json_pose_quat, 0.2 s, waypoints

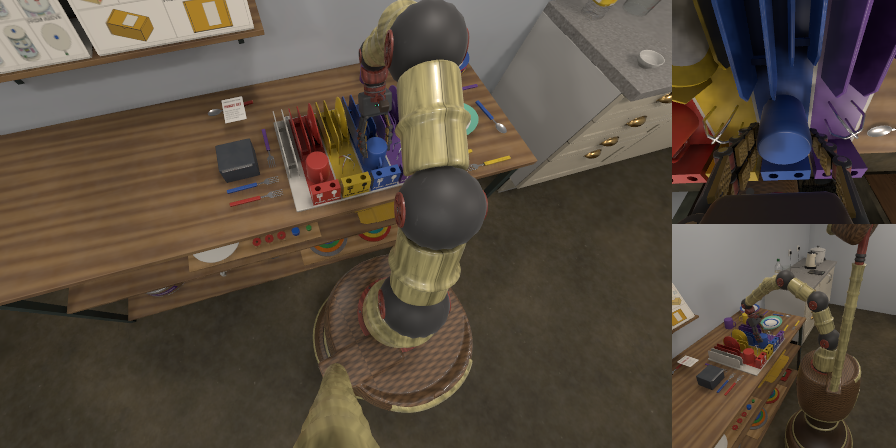R 523 -225 81, -40 7 -91, -16 -99 0, 72. Base. Camera 32 163 837, 36 -17 -92, -44 -90 0
{"arm": {"position": [0.523, -0.225, 0.081], "rotation": [0.020, -0.975, 0.080, 0.208], "gripper": 0.072}, "base": [0.000, 0.000, 0.000]}

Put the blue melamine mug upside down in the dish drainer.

{"arm": {"position": [0.524, -0.224, 0.079], "rotation": [0.019, -0.975, 0.080, 0.207], "gripper": 0.063}}
